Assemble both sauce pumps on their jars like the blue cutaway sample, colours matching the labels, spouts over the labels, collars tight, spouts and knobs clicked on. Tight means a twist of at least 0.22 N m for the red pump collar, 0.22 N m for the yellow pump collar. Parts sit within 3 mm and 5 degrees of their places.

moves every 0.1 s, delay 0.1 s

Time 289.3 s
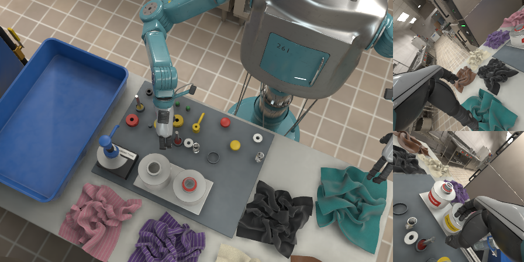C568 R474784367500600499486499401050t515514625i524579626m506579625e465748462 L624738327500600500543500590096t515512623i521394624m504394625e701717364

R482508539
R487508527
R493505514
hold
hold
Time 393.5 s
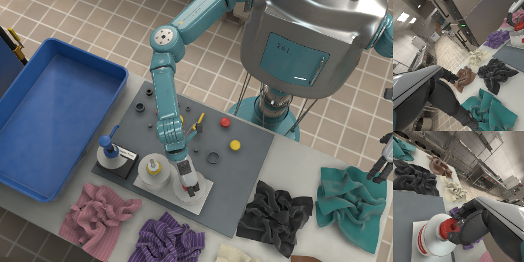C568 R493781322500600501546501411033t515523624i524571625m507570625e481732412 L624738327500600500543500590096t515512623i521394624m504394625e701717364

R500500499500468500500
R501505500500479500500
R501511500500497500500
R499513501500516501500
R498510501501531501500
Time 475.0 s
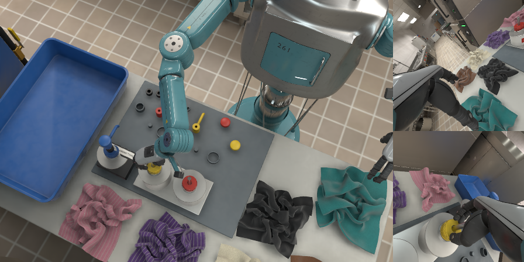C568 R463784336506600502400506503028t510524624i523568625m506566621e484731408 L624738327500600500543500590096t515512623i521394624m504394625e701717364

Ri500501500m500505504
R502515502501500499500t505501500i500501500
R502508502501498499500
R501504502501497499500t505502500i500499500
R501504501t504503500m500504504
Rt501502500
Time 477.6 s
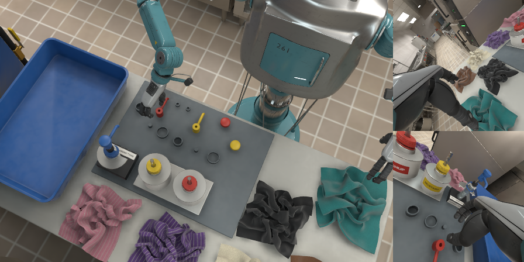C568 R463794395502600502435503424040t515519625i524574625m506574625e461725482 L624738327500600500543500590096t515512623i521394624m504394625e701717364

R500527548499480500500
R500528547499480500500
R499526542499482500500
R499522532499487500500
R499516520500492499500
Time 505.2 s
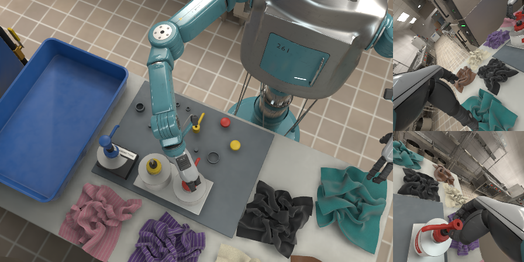C568 R494771323500600500543500410024t515527624i524566625m506567626e477727415 L624738327500600500543500590096t515512623i521394624m504394625e701717364

Rt500498500i500502500m500502500
Rt500494500i500506500m500506500
Rt500491500i500509500m500509500
Rt500493500i500507500m500507500
Ri500503500
R500499500
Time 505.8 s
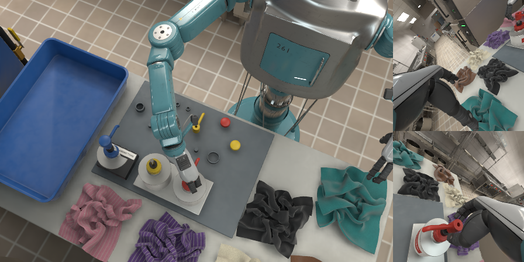C568 R494771323500600500543500410041t515519624i524575625m506576626e477727414 L624738327500600500543500590096t515512623i521394624m504394625e701717364

R500490500
R500480502
R501474512e490486510
R502475524e482486521
R503485539
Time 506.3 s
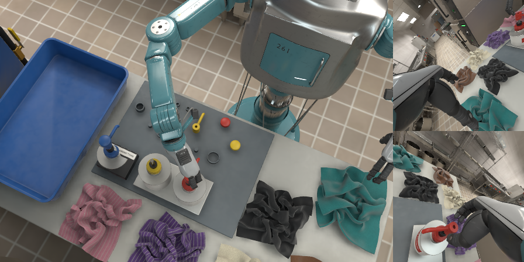C568 R494761328500600500543500410042t515519624i524575625m506576626e473722419 L624739327500600500543500590096t515512623i521394624m504394625e701717364

R504497550
R504508555
R504516554
R505527548501499499500
R504538542
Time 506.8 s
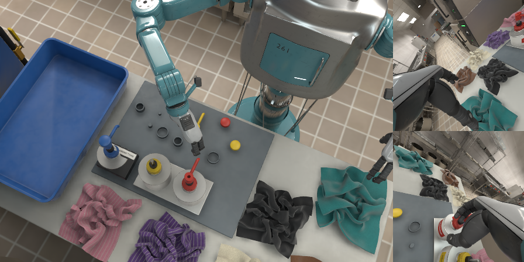C568 R497766354500600499543500410042t515519624i524575625m506576626e462725443 L624738327500600500543500590096t515512623i521394624m504394625e701717364

R503544537e493511535
R503546534e496510531
R503547533e498511528
R503547533500499500500e499511527
R503546532
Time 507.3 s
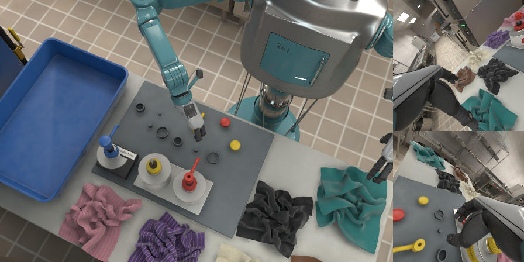C568 R498790372500600500544500410042t515519624i524575625m506576626e460731459 L624739327500600500543500590096t515512623i521394624m504394625e701717364

R503544529
R502536521
R501526514
R500514506
R500505502
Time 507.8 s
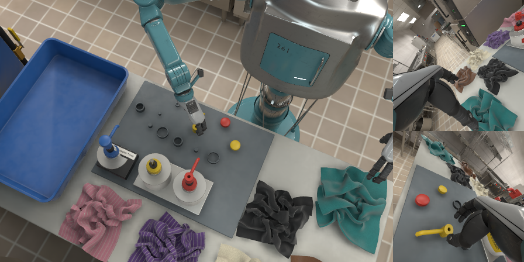C568 R499806382500600500544500410042t515519624i524575625m506576626e460735466 L624738327500600500543500590096t515512623i521394624m504394625e701717364

hold
hold
R500509500
R500517500
R500520500
R500518499
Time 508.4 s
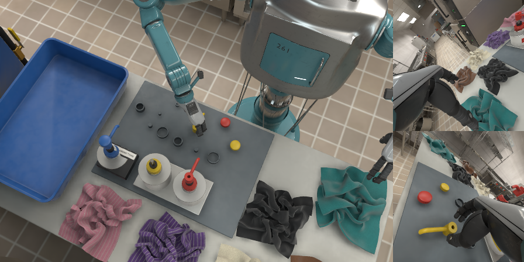C568 R500811382500600500544500410042t515519624i524575625m506576626e461738465 L624738327500600500543500590096t515512623i521394624m504394625e701717363

R500511500
hold
hold
hold
Rt500505500i500495500m500494499
Rt500511500i500490500m500488499
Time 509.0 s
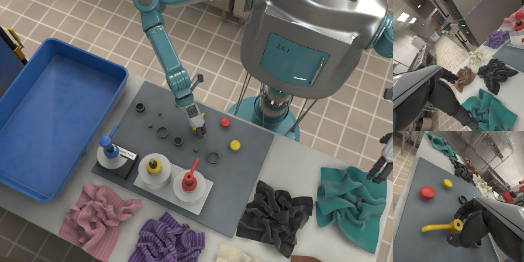C568 R499815382500600500544500410041t515519624i524575625m506576626e461739464 L624738327500600500543500590096t515512623i521394624m504394625e701717363

Rt500511500i500489500m500488500
Rt500510500i500489500m500489500
Rt500499500i500495500m500501500
Rt501504499i499499500m500498499
Rt502514496i499496498m500494497
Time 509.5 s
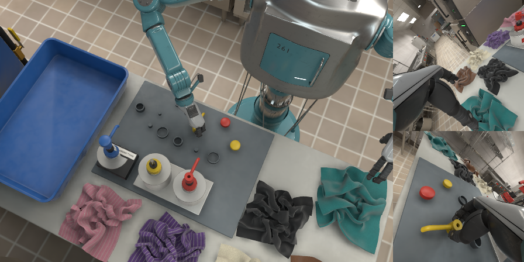C568 R499815382500600500544500410023t515526625i524563626m506565626e461739464 L624739327500600500543500590096t515512623i521394624m504394625e701717363

Rt503522493i498492497m500489496
R500495500t502517495i499493497m500492496
R500485499t501517495i499491497m499490496
R496473494
R490463487t501518495
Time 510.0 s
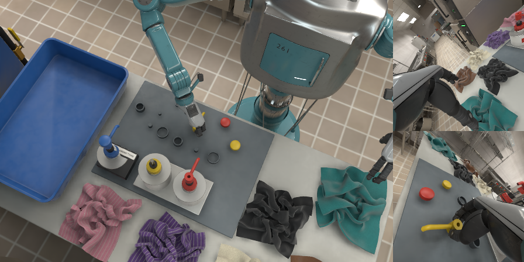C568 R499811382500600500544500410020t515529624i524564625m506564625e461737465 L624739327500600500543500590096t515512623i521394624m504394625e701717363

R483459478
R478459471t502519494i498491497
R476461467i498490497m500490496e499488478
R474462465t502521493m500489496e500488475
R474462465t502523492i498488496m500488495
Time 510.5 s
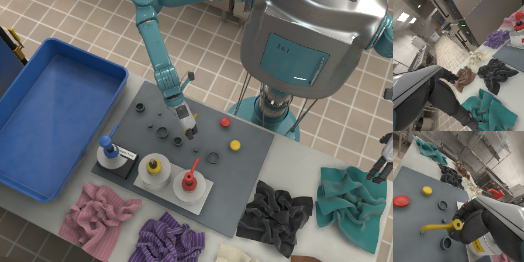C568 R489790368500600500544500410020t515529624i524564625m506564625e460730457 L624738327500600500543500590096t515512623i521394624m504394625e701717364

R474462465t502524491m500487495
R474462465
R474462465
R474463465500501501500
R473467464
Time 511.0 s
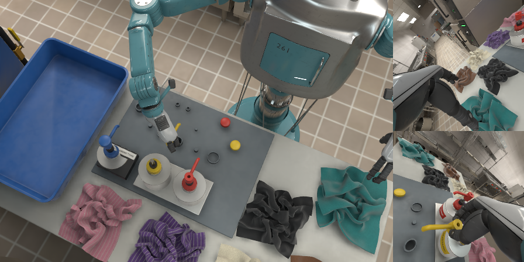C568 R475770350501600500544500410020t515529624i524564625m507564625e463725440 L624739327500600500543500590096t515512623i521394624m504394625e701717364

R475475467
R480486474
R487497483
R493504493
R498506498
